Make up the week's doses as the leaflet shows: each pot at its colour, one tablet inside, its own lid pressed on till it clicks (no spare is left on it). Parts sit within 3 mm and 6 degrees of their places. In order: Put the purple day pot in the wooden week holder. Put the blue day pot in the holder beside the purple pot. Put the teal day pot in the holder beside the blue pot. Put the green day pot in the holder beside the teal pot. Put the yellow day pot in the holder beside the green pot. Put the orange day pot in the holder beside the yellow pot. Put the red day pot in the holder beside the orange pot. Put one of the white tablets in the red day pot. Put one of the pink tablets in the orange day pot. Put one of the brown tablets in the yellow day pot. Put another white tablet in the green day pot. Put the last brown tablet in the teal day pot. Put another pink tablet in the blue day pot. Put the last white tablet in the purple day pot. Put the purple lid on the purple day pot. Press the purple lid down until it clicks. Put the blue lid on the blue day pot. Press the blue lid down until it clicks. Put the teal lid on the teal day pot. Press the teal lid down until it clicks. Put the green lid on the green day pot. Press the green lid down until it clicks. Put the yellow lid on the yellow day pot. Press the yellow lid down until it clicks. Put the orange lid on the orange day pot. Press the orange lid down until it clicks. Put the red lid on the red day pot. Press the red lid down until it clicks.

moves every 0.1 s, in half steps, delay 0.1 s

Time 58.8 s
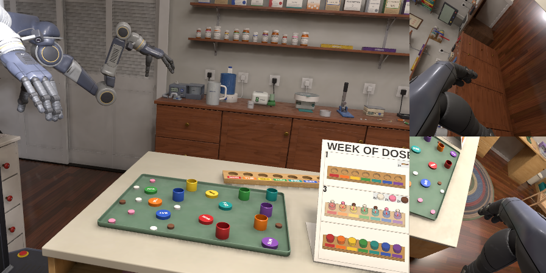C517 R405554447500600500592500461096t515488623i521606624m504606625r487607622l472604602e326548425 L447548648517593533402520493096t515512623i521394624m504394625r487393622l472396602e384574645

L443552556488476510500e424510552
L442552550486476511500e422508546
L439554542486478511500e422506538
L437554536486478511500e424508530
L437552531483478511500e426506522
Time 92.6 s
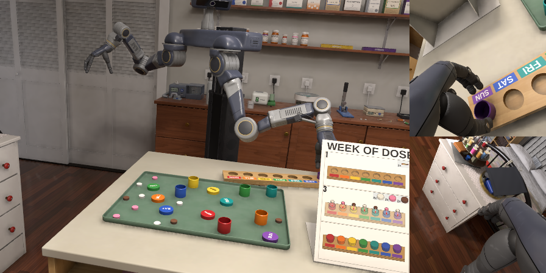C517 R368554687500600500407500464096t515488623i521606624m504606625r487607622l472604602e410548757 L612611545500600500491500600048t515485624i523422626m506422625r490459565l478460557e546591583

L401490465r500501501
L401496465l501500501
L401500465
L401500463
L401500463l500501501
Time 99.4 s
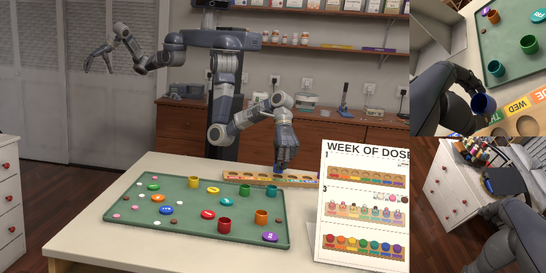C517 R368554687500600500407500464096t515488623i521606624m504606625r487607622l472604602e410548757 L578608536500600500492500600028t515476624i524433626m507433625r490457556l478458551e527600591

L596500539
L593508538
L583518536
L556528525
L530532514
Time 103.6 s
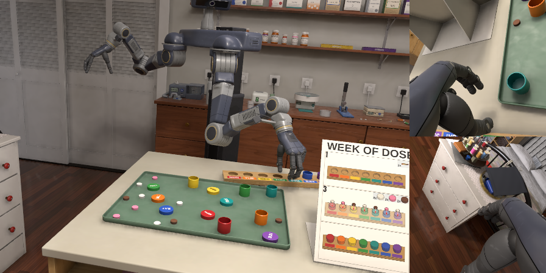C517 R368554687500600500407500464096t515488623i521606624m504606625r487607622l472604602e410548757 L573611519501600501452500588048t515485624i524422625m506421625r490460566l479461559e519600591

L458514462500484502500
L479510480500490502500
L495504495
hold
hold
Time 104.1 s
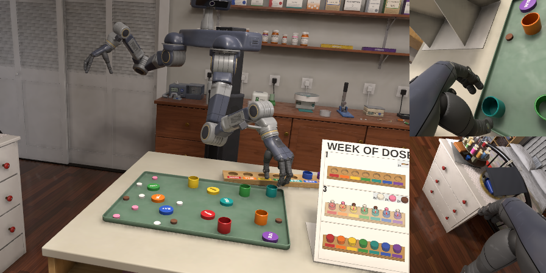C517 R368554687500600500407500464096t515488623i521606624m504606625r487607622l472604602e410548758 L565613512500600500443500582048t515485624i524422625m506421625r490460566l479461559e516600591

L500518502
L496536501
L496536499
L500526500
hold
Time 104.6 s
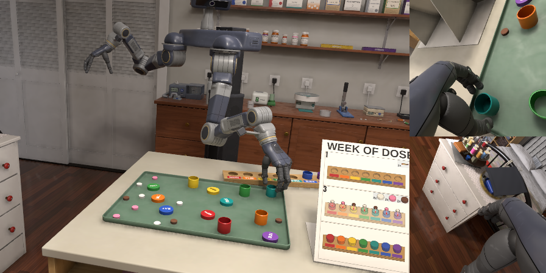C517 R368554687500600500407500464096t515488623i521606624m504606625r487607622l472604602e410548758 L564619512500600500443500582049t515485624i524422625m506421625r490460566l479461559e516601595

L502504502
L502500502
hold
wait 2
Lt500495500i500505500m500505500
hold
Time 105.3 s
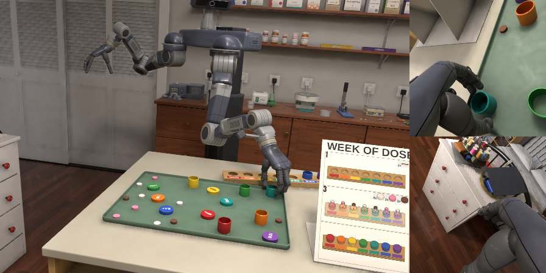C517 R368554687500600500407500464096t515488623i521606624m504606625r487607622l472604602e410548758 L565621512500600500443500582048t515485624i524422625m506422625r490460566l479461559e516601596

Lt500495500i500505500m500505500
Lt500496500i500505500m500505500
Lt500496500i500505500m500505500
Lt500496500i500505500m500505500
Lt500496500i500505500m500505500
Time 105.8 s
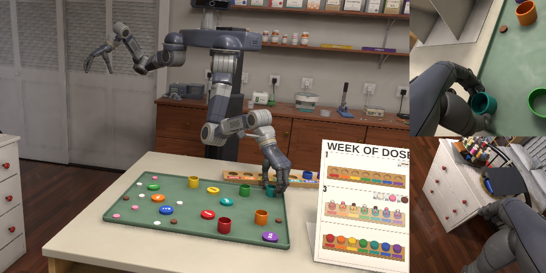C517 R368554687500600500407500464096t515488623i521606624m504606625r487607622l472604602e410548758 L565620512500600500443500582033t515478624i524431625m506431625r490460566l479461559e516601596

Lt500501500i499499500m500505500
Lt500495499i499502499m500501499
Lt501487497i499505498m500503498r500500498l500499498
Lt501483496i499507498m500505497r500500497l501500497
L502500500r500500497l501499497
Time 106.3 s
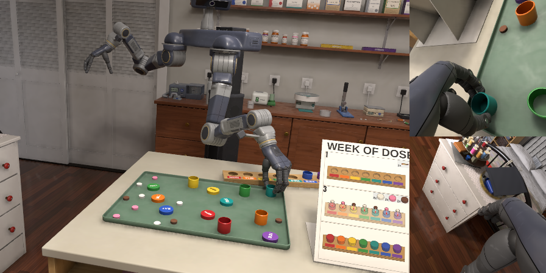C517 R368554687500600500407500464096t515488623i521606624m504606625r487607622l472604602e410548758 L565620512500600500443500582029t515476624i524432625m507432625r490460564l479461557e516601596

L502486500i499508499m499507498r500500497l501499498
L502460500r500500497l500500498
L513444515500506500500t501485497r500500497l500500498
L533444541500516500500r500500497l500500498
L549458564500526500500t501484496i499509497r500499497l500499498
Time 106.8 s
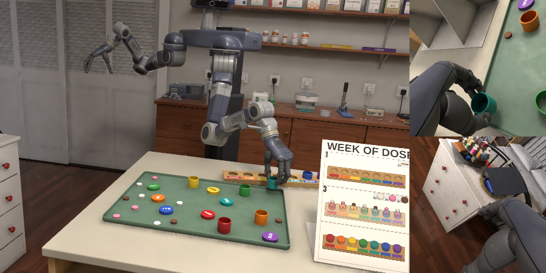C517 R368554686500600500407500464096t515488623i521606624m504606625r487607622l472604602e410548758 L568611516500600500447500585029t515476624i524432626m506433625r490460560l479460554e517600592

L559476576500532500500t501483496m500507497l500499498
L562492581500534502500r500499498
L562500583500534502500
L562506581500534500500r499499499l500499499
L559514576500532500500
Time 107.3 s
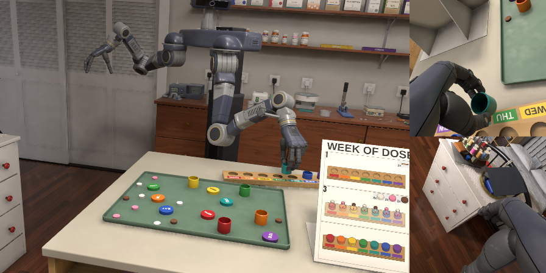C517 R368554687500600500407500464096t515488623i521606624m504606625r487607622l472604602e410548757 L584608538500600499476501597028t515476624i524432625m506433625r490458557l478459551e525600592

L548524560502528500500
L530532536502520500500m500507498r500499499
L515526517500510500500
L507514507
hold
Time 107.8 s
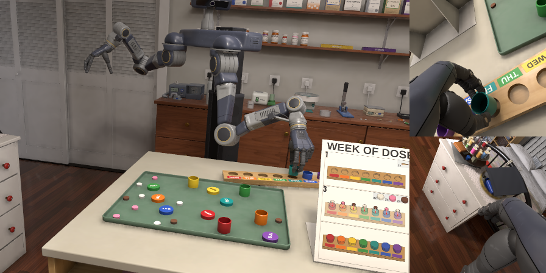C517 R368554687500600500407500464096t515488623i521606624m504606625r487607622l472604602e410548757 L591614547500600500492500600029t515476624i524432625m506433625r490457556l478458551e530600593

hold
hold
L500506500
L498514500
L498518502
L500518502
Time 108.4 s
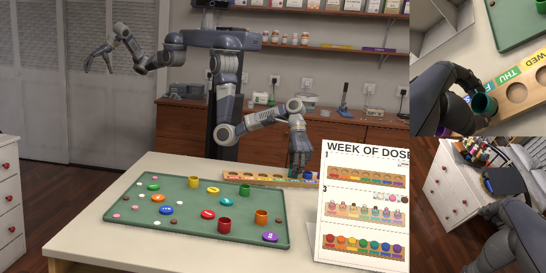C517 R368554687500600500407500464096t515488623i521606624m504606625r487607622l472604602e410548757 L590617547500600500491500600029t515476624i524432625m506433625r490457556l478458551e529601595

L502516500
L502512500
L502508500
hold
hold
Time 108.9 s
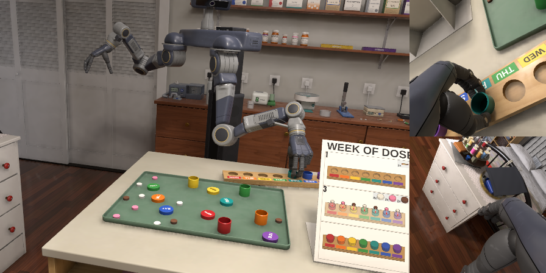C517 R368554687500600500407500464096t515488623i521606624m504606625r487607622l472604602e410548757 L591619547500600500491500600029t515477624i524432625m506433625r490457556l478458551e528601596

Lt501487497i499507498m500505498
Lt500496499i500502499m500502499
Lt500501500i500499500m500499500
Lt500502500i500498500m500498500
L502500502t500503500i500497500m500497500
Lt500504500i500496500m500496500
Lt500506500i500492500m500492500r500500503l500501504
L502500500m500493500r500501504l500501503
Lr500502507l501502506
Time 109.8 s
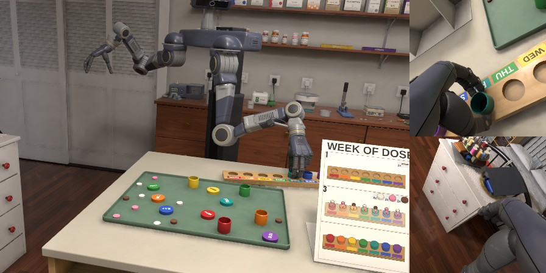C517 R368554687500600500407500464096t515488623i521606624m504606625r487607622l472604602e410548757 L591619547500600500491500600043t515483624i524424625m506425625r490457558l478459553e528601596

Ll500501503
L500496500r500499503l500500503
L494474497r500500502l500500502
L486452489
L461456470
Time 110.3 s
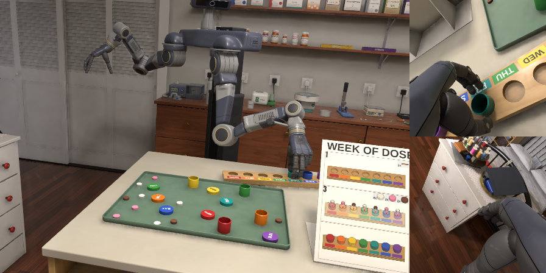C517 R368554687500600500407500464096t515488623i521606624m504606625r487607622l472604602e410548757 L590616546500600500491500600048t515485624i524422625m506422625r490459564l478460558e528600594

L436472451r500501501l501500501
L423488443
L422496440
L422500440
L424500441
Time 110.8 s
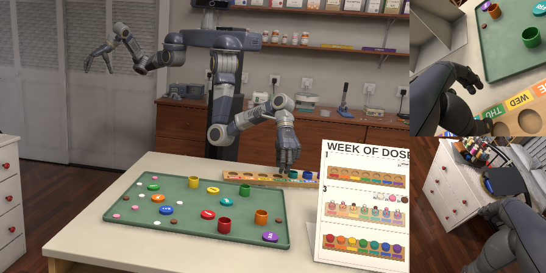C517 R368554687500600500407500464096t515488623i521606624m504606625r487607622l472604602e410548757 L571610532500600500491500600048t515485624i524422625m506422625r490460566l479461559e522602597

L424500441
L422500440
L424502441500502500500
L427504445
L441510456
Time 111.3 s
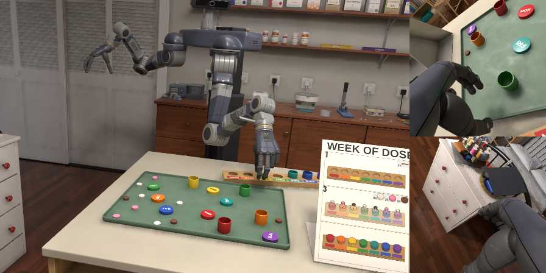C517 R368554687500600500407500464096t515488623i521606624m504606625r487607622l472604602e410548757 L550611516500600501492500600048t515485624i524422625m506422625r490460566l479461559e517601596

L457514467
L479510484
hold
hold
hold
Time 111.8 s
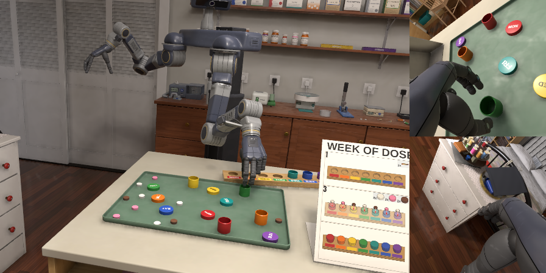C517 R368554687500600500407500464096t515488623i521606624m504606625r487607622l472604602e410548758 L541613510500600500492500600048t515485624i524422625m506422625r490460566l479461559e516601596

hold
L502518498
L502536498
L502538498
L502526498500498500500
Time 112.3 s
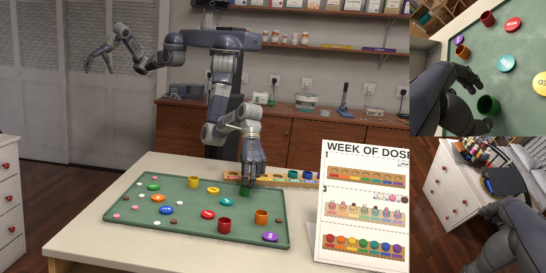C517 R368554687500600500407500464096t515488623i521606624m504606625r487607622l472604602e410548758 L542618509500600500492500600048t515485624i524422625m506422625r490460566l479461559e516602598

L502514500
hold
hold
L502498500
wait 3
L502498498
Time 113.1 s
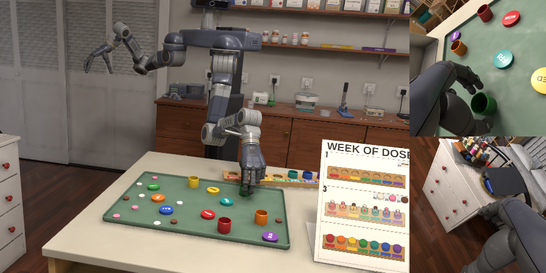C517 R368554687500600500407500464096t515488623i521606624m504606625r487607622l472604602e410548758 L542621509500600500491500600048t515485624i524422625m506422625r490460566l479461559e516602599

hold
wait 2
Lt500495500i500505500m500504500
hold
Lt500495500m500504500
Lt500496500i500504500m500504500
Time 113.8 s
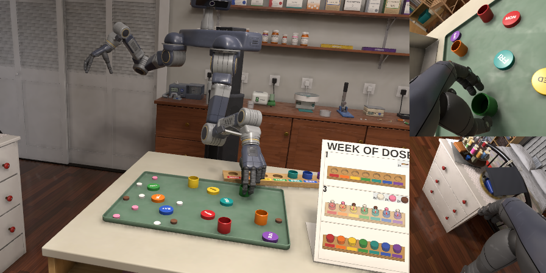C517 R368554687500600500407500464096t515488623i521606624m504606625r487607622l472604602e410548758 L542620509500600500491500600040t515481624i524426625m506426625r490460566l479461559e516602599

Lt500496500m500504500
Lt500496500i500503500m500504500
Lt500496500i500504500m500504500
Lt500501500m500504500
Lt500497499i499500500m500501500
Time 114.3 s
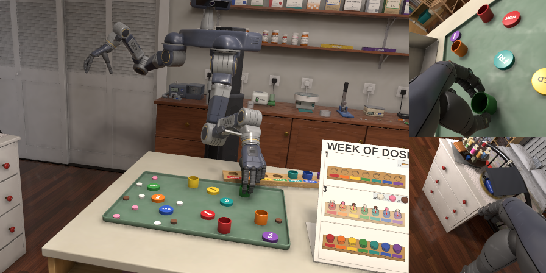C517 R368554687500600500407500464096t515488623i521606624m504606625r487607622l472604602e410548758 L542620509500600500491500600031t515477625i524430625m506431625r490460566l479461559e516602599

Lt501490498i499502500m500502499r500500499l500500499
Lt501482496i499505499m500505498r500500497l500500497
Lt501483496i499507498m500507497
L502486500t501484496i499509498m500509497r500500497l501500497
L502464500r500500497
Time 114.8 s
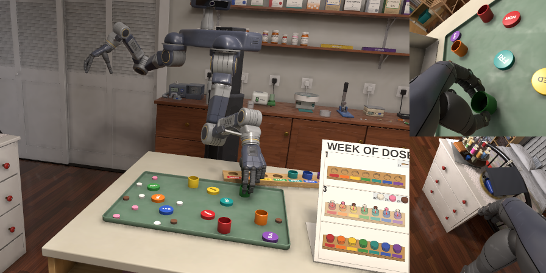C517 R368554687500600500407500464096t515488623i521606624m504606625r487607622l472604602e410548758 L542620509500600501491499600029t515475624i524430625m506431625r490460563l479461557e516602598

L512446512l501499498
L530442534r500500497l500500498
L549454552
L563476565r500499497l500500498
L568492570
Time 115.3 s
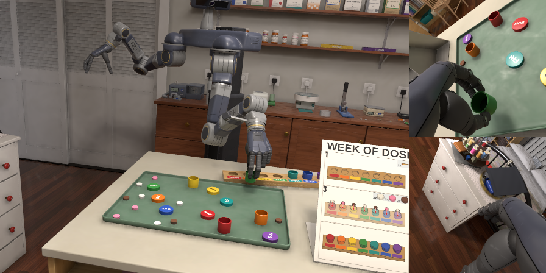C517 R368554687500600500407500464096t515488623i521606624m504606625r487607622l472604602e410548758 L549608517500600500491500600029t515475624i524431625m506432625r490460559l479460553e518601596

L568498572
L568500572r500499499l500499499
L568502572
L567506568
L563516565r499499499l500499499
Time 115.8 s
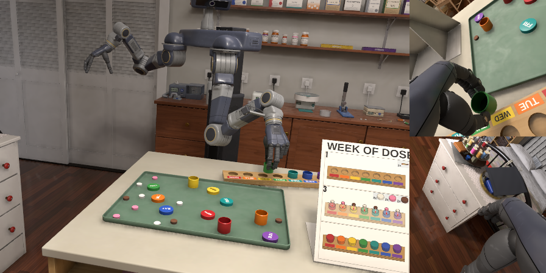C517 R368554687500600500407500464096t515488623i521606624m504606625r487607622l472604602e410548757 L568607536500600500491500600029t515475624i524431625m506432625r490459557l478459552e522603600

L549524552
L529532532
L514526513
L507512505
hold
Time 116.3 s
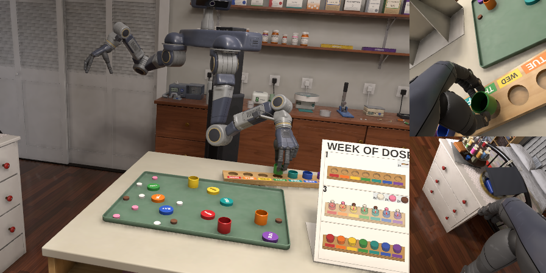C517 R368554687500600500407500464096t515488623i521606624m504606625r487607622l472604602e410548757 L577614546500600500491500600029t515475624i524431625m506432625r490458556l478458551e522603603

hold
hold
L500508502
L499514504
L501518504
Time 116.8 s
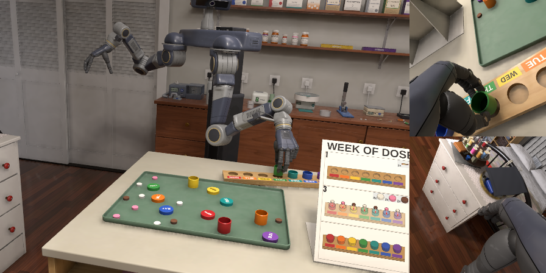C517 R368554687500600500407500464096t515488623i521606624m504606625r487607622l472604602e410548757 L576615546500600501491499600029t515475624i524431625m506432625r490458556l478458551e522604604

L502518502
L502518500
L502514500
L502508500
hold
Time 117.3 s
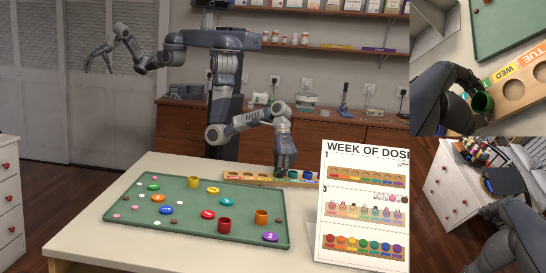C517 R368554687500600500407500464096t515488623i521606624m504606625r487607622l472604602e410548757 L577619547500600500491500600029t515475624i524431625m506432625r490458556l478458551e521604607

hold
Lt500492498i499504499m500504499
Lt499500500i500501500m500501500
Lt500501500i500498500m500498500
Lt500502500i500497500m500497500
Lt500503500i500496500m500496500
Lt500507500i500493500m500493500r500501502l500501501
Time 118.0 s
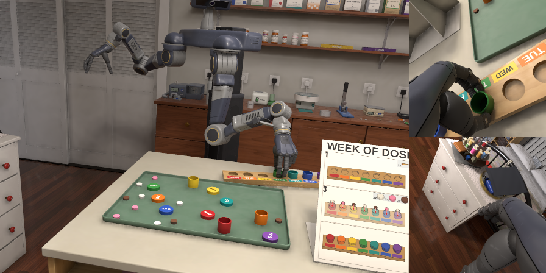C517 R368554687500600500407500464096t515488623i521606624m504606625r487607622l472604602e410548757 L577619547500600500491500600035t515478624i524428625m506429625r490458556l478458551e521604607

Lm500493500r500502506l501503503
Lr500501505l500501504
Lt500502500l500501503
Lr500500502l500499504
L494484499r500500502
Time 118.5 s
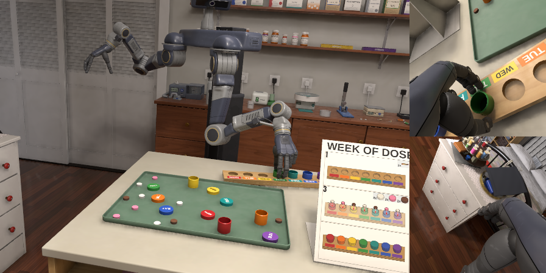C517 R368554687500600500407500464096t515488623i521606624m504606625r487607622l472604602e410548757 L577619547500600500491500600048t515484624i524422625m506422625r490459562l478460556e521604607

L485458495r500500502
L458450486r500500502l501500501
L426466474r500500502
L404484468r500500502l500501501
L397494466l500501501
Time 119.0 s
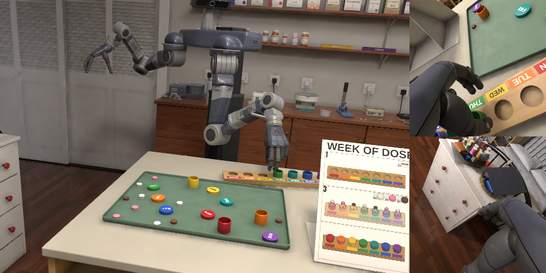C517 R368554687500600500407500464096t515488623i521606624m504606625r487607622l472604602e410548757 L561611541501600501491500600048t515485624i524422625m506422625r490460565l478460558e519605610

L397498466r500500501
L397500464
L397500464l501500501
L397500464
L397500464
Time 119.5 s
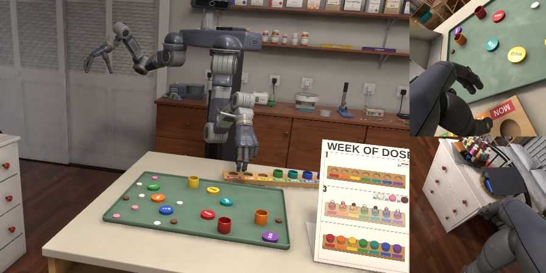C517 R368554687500600500407500464096t515488623i521606624m504606625r487607622l472604602e410548757 L532610531501600501491499600048t515485624i524422625m506422625r490460566l479461560e519605617

L397500464
L397500466
L398502466
L410506469
L430514474
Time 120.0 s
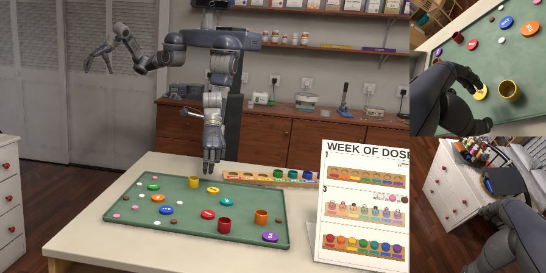C517 R368554687500600500407500464096t515488623i521606624m504606625r487607622l472604602e410548758 L505611522501600501491499600048t515485624i524422625m506422625r490460566l479461560e516604610

L456514486
L483506495
hold
hold
hold
hold
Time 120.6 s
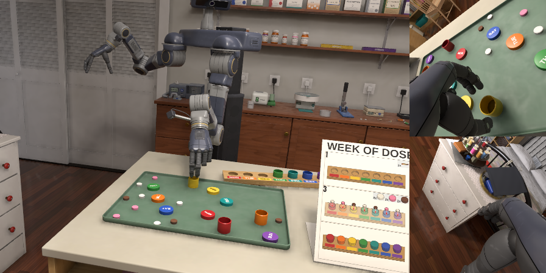C517 R368554687500600500407500464096t515488623i521606624m504606625r487607622l472604602e410548758 L498613520500600500491500600048t515485624i524422625m506422625r490460566l479461560e514604608

L502520498
L503536494498502502500
L503536496
L502526498500500500500
L502516500
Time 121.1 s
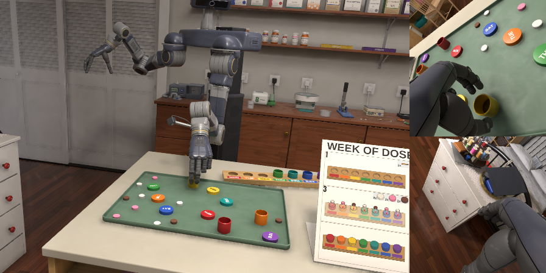C517 R368554687500600500407500464096t515488623i521606624m504606625r487607622l472604602e410548758 L499620519500600500492500600048t515485624i524422625m506422625r490460566l479461560e516605612

hold
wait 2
Lt500495500i500505500m500505500
hold
Lt500495500i500505500m500504500
Lt500496500i500505500m500504500
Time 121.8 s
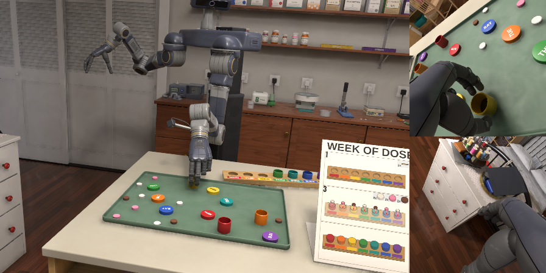C517 R368554687500600500407500464096t515488623i521606624m504606625r487607622l472604602e410548758 L499621519500600500492500600039t515481624i524426625m506426625r490460566l479461560e516605612

Lt500496500i500505500m500504500
Lt500496500i500505500m500504500
Lt500499500i499500500m500504500
Lt500501500m500504500
Lt500498500i500502500m501500500
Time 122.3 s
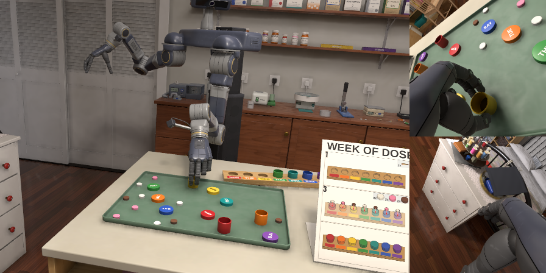C517 R368554687500600500407500464096t515488623i521606624m504606625r487607622l472604602e410548758 L499621519500600500492500600032t515478625i524430626m506431625r490460566l479461560e516605612

Lt501491498i500505499m500502499r500500499l500500499
Lt501484496i500508498m500504498r500500497l500500497
Lt501484496i499508498m500506498
L502484500i499509498m500507498r500500497l501500497
L504458503r500500497
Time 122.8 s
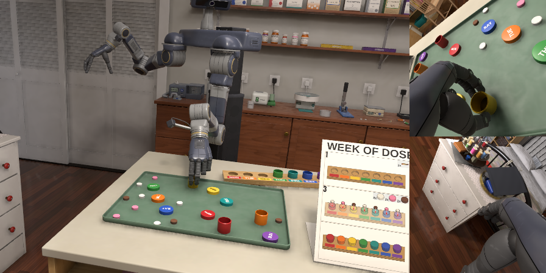C517 R368554687500600500407500464096t515488623i521606624m504606625r487607622l472604602e410548758 L499620519500600500492500600029t515476624i524431625m506432625r490460563l479461557e516605612

L522442510t502485497l501499498
L555446523r500500497l500500498
L581462532i498509498l500500498
L594482538t502483496i498510498r500499497l500500498
L598494539l500499498
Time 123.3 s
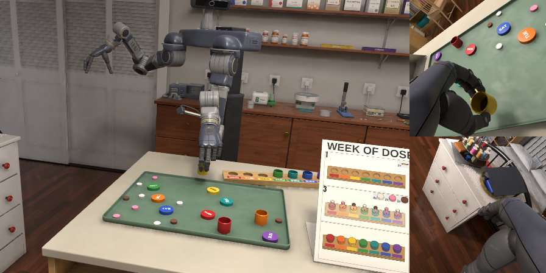C517 R368554687500600500407500464096t515488623i521606624m504606625r487607622l472604602e410548758 L511608524500600500492500600029t515476624i524431625m506432625r490460559l479460554e517605612

L600500539
L600500541r500499498l500499499
L598500541
L598500539
L600502539r499498499l500499499
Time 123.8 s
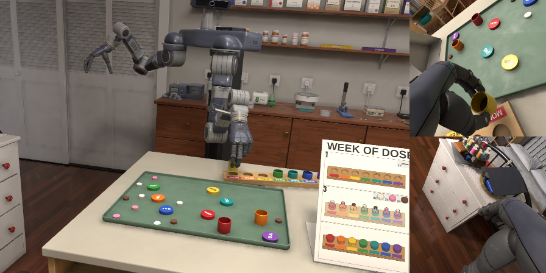C517 R368554687500600500407500464096t515488623i521606624m504606625r487607622l472604602e410548758 L538608535500600500492500600029t515476624i524431626m506432625r490458556l478459552e519605617

L598506539
L593514538
L574522530
L547532519
L523528508
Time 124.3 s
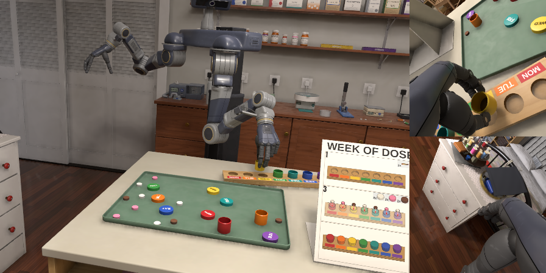C517 R368554687500600500407500464096t515488623i521606624m504606625r487607622l472604602e410548757 L561612545500600500492500600029t515476624i524431626m506432625r489457556l478458551e519605615

L509514504
hold
hold
L500510502
L500520502
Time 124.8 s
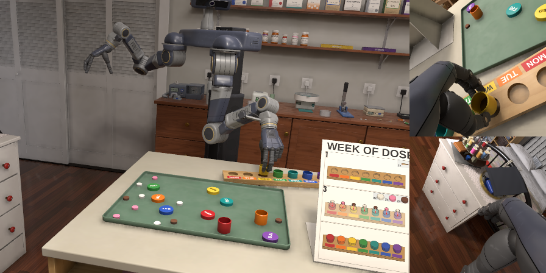C517 R368554687500600500407500464096t515488623i521606624m504606625r487607622l472604602e410548757 L563615545500600500492500600029t515476624i524431626m506432625r489457556l478458551e518605617

L500524502
L502520502
L502514500
hold
hold
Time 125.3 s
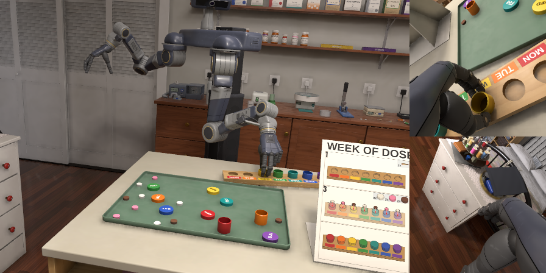C517 R368554687500600500407500464096t515488623i521606624m504606625r487607622l472604602e410548757 L563619546500600500492500600029t515476624i524432626m506432625r489457556l478458551e518605621

Lt502487497i499507498m500505498
Lt501496499i500503499m500502499
Lt500501500i500499500m500499500
Lt500502500i500498500m500498500
Lt500503500i500497500m500497500
Lt500504500i500496500m500496500
Lt500507500i500492500m500492500r500502504l501502503
Lt500505500l501503505
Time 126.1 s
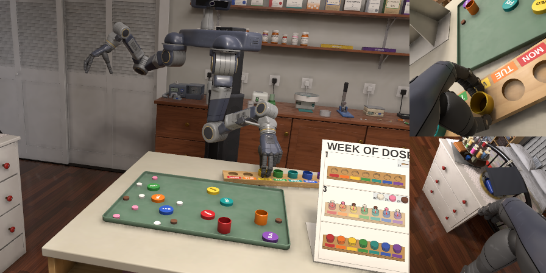C517 R368554687500600500407500464096t515488623i521606624m504606625r487607622l472604602e410548757 L563620546500600500492500600041t515482624i524425626m506426625r490457557l478458551e518605621

Lr500502507l500501503
Li500499500r500500504l500501505
L502494498r500500504
L500470488l501501504
L499450473r500500502
